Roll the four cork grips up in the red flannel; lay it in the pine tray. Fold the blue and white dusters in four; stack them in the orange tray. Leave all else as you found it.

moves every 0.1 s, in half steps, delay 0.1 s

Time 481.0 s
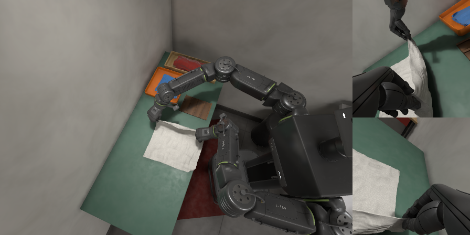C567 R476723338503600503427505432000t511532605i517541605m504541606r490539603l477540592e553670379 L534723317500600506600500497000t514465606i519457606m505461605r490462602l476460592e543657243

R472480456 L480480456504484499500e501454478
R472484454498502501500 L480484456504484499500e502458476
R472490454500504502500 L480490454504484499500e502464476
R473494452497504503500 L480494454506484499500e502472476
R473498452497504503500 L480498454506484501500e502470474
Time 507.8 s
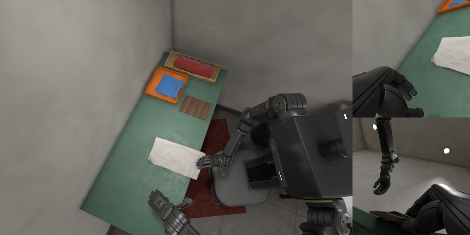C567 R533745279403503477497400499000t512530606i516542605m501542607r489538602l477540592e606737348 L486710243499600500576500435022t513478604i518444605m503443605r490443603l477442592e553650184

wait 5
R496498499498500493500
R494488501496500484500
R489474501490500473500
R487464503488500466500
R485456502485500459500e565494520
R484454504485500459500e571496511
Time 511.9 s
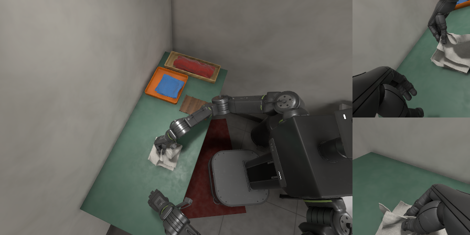C567 R482726295501584446406519528000t511530606i516542605m502541606r489538602l477540592e557711355 L486710243499600500576500435022t513478604i518444605m503443605r490443603l477442592e553650184

R454538511488500464500e473458510
R456538510488502464500e474460506
R458538510488502466500e476462504
R462540513489504469500e478464505
R465540518493504471500e484472504
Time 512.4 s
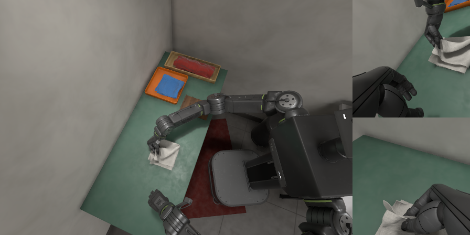C567 R475733297521576439414544526000t511530606i516542605m502541606r489538602l477540592e548701351 L486710243499600500576500435022t513478604i518444605m503443605r490443603l477442592e553650184

R470540519494506474500e490480506
R475536519495506478500e497486512
R477532519496506483500e503492521
R479528519
hold
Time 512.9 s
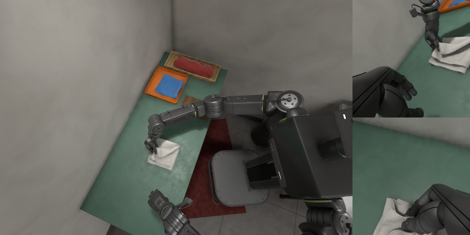C567 R472738299532569435422559524000t511530606i516542605m502541606r489538602l477540592e543695344 L486710243499600500576500435022t513478604i518444605m503443605r490443603l477442592e553650184

hold
hold
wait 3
R483514512
R481512512
hold
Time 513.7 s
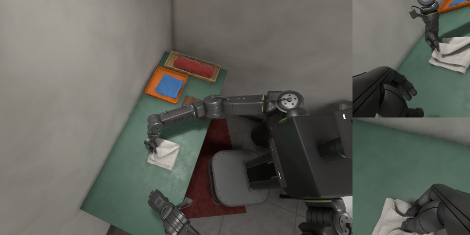C567 R472738299533568435423560524000t511530606i516542605m502541606r489538602l477540592e542694344 L486710243499600500576500435022t513478604i518444605m503443605r490443603l477442592e553650184

hold
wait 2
Rt503524490i500489495m502494496r500502500l499501500
Rt502511495i501499499m501502498r500507500l498507501
Rt501497499i501507500m501511500r499514500l499512500e515506549
Rt501493499i500513501m501512500r500515501l500514500
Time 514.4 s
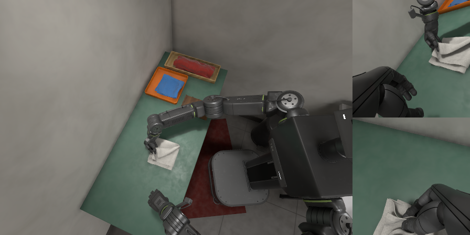C567 R472738298533568435423560523000t512532605i517543606m502543605r489543602l476544593e542694343 L486710243499600500576500435022t513478604i518444605m503443605r490443603l477442592e553650184

Rt501491500i500514500m501511500r501510500l501508499
Rt501494500i500508500m501505500l501505499
Rt500498500i500502500
Ri500499500l500502500
R482516516
hold
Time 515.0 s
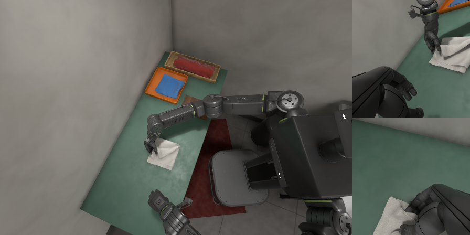C567 R472738298533568435423560523018t512524604i517555606m503555605r490555602l477557592e542693344 L486710243499600500576500435022t513478604i518444605m503443605r490443603l477442592e553650184

R482516516501506496500
R481516518
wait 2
R479514518e513502547
R477510519502504499500e512496550
R473504524e510490552
R471498528504504501500e509490554
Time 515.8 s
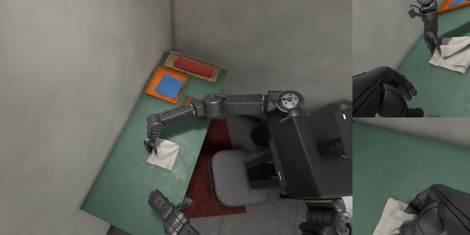C567 R471737299533568435423559524018t512524604i517555606m503555605r490555602l477557592e542692344 L486710243499600500576500435022t513478604i518444605m503443605r490443603l477442592e553650184

R468492531506504501500e509488554
R468490531507504504500
R469488527509500506500
R473486518512496509500
R478482505517490514500
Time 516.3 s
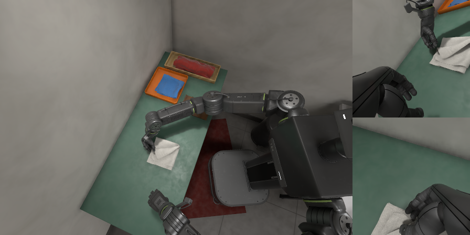C567 R469732301531573438420555524018t512524604i517555606m503555605r490555602l477557592e541689346 L486710243499600500576500435022t513478604i518444605m503443605r490443603l477442592e553650184

R486478490522486518500
R490474481527482523500
R494472474529480524500e507472553
R495472470529478526500e506468551
R497472468529476526500e503466546
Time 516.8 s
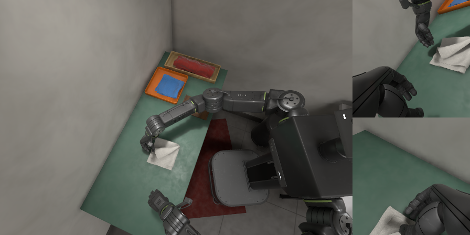C567 R469727299525586456410538522018t512524604i517555606m503555605r490555602l477557592e540686348 L486710243499600500576500435022t513478604i518444605m503443605r490443603l477442592e553650184

R502478467529478524500
R505484464529480524500
R512494458530484522500e500470527
R516504450530486520500e499464520
R521512448530490520500e493456511
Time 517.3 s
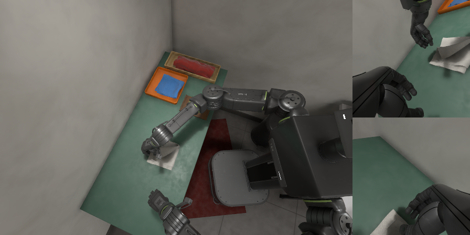C567 R471723292514597478403517515018t512524604i517555606m503555605r490555602l477557592e539681349 L486710243499600500576500435022t513478604i518444605m503443605r490443603l477442592e553650184

R522518446530490520500e492458500
R520518451529492517500e491456496
R516516459523494514500e493460496
R509510473517496508500
hold
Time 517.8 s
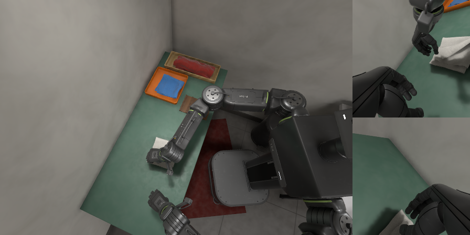C567 R476725284501600498401502511018t512524604i517555606m503555605r490555602l477557592e537675344 L486710243499600500576500435022t513478604i518444605m503443605r490443603l477442592e553650184

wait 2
R492504498500500500500
hold
R495506497
R503516497
R514526495e503484528
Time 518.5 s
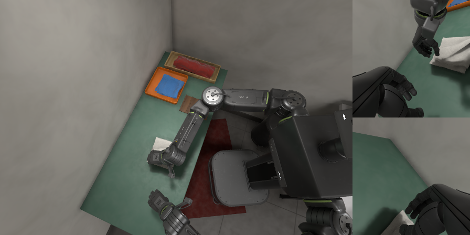C567 R477726283500600500401500510018t512524604i517555606m503555605r490555602l477557592e536674342 L486710243499600500576500435022t513478604i518444605m503443605r490443603l477442592e553650184

R524540494e503482528
R532550494e505488530
R532554496e505498528
R527554498
R516548500
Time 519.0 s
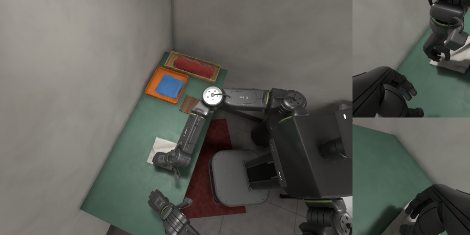C567 R483733282500600500401500510018t512524604i517555606m503555605r490555602l477557592e537675344 L486710243499600500576500435022t513478604i518444605m503443605r490443603l477442592e553650184

R510542502
R502534509
R499528514
R495520521
R493512527
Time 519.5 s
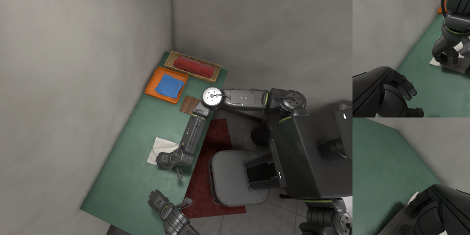C567 R486740284500600500401500510018t512524604i517555606m503555605r490555602l477557592e538679345 L486710243499600500576500435022t513478604i518444605m503443605r490443603l477442592e553650184

R492508533
R494506533
R492504533
R492504533
R492504533
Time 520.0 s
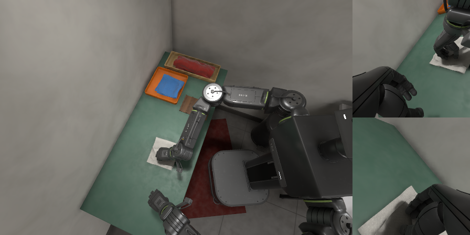C567 R485741290500600500401500510018t512524604i517555606m503555605r490555602l477557592e539679350 L486710243499600500576500435022t513478604i518444605m503443605r490443603l477442592e553650184

R492506533e513478548
R492506533
R492504531
R493502529
R493500529
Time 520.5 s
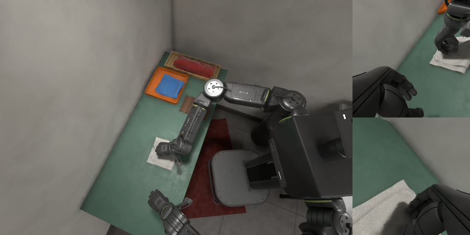C567 R485741297500600500401500510018t512524604i517555606m503555605r490555602l477557592e541678356 L486710243499600500576500435022t513478604i518444605m503443605r490443603l477442592e553650184

R493500529
R493498529
R493500529
R493498529
R493498529
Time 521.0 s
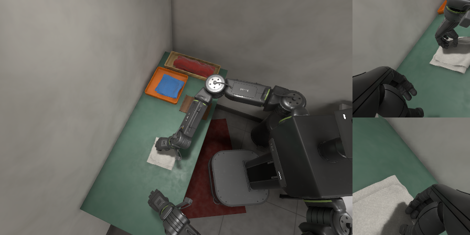C567 R484740303500600500401500510018t512524604i517555606m503555605r490555602l477557592e542677361 L486710243499600500576500435022t513478604i518444605m503443605r490443603l477442592e553650184

R493496529
R492494531
R492492531
R490492533e521470546
R491488529
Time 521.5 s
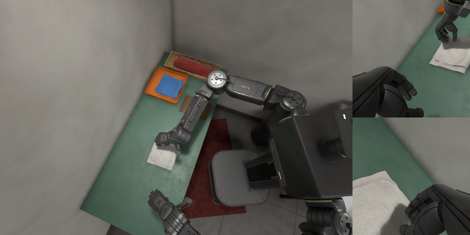C567 R484738310500600500401500510018t512524604i517555606m503555605r490555602l477557592e544676365 L486710243499600500576500435022t513478604i518444605m503443605r490443603l477442592e553650184

R494482525500498500500
R496472517500494500500
R500458510500490500500
R501450502500488498500
R500452498500488498500
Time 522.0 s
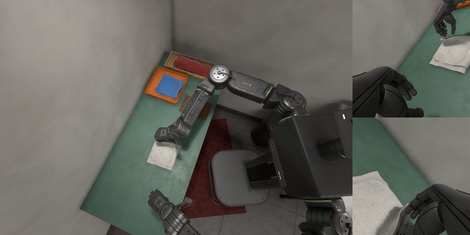C567 R484731314499600500400499507018t512524604i517555606m503555605r490555602l477557592e546672370 L486710243499600500576500435022t513478604i518444605m503443605r490443603l477442592e553650184

R500464498500490498500
R499480498
hold
R494500499
hold
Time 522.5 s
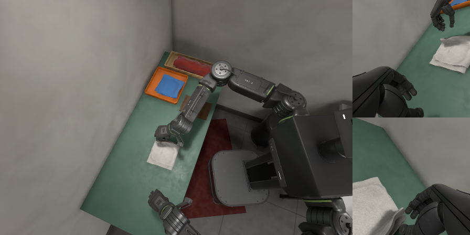C567 R485725314500600500400500502018t512524604i517555606m503555605r490555602l477557592e547668372 L486710243499600500576500435022t513478604i518444605m503443605r490443603l477442592e553650184

hold
hold
hold
hold
R493508502
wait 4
